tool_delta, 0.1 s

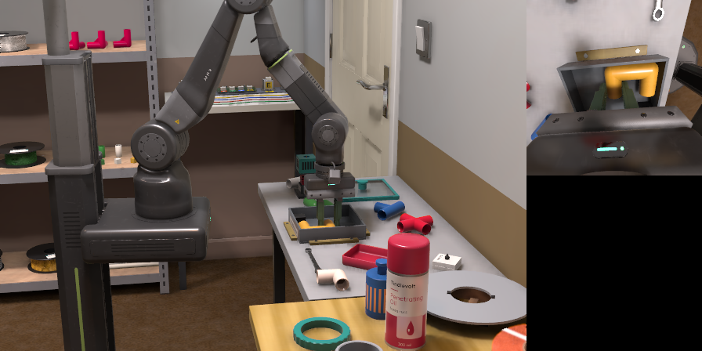R 143 631 1719, -1 100 0, -99 -1 -13, 26. Base. Camera 654, 0 28 96, 100 2 0

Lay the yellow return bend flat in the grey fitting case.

R500500501500500500515 B500500500
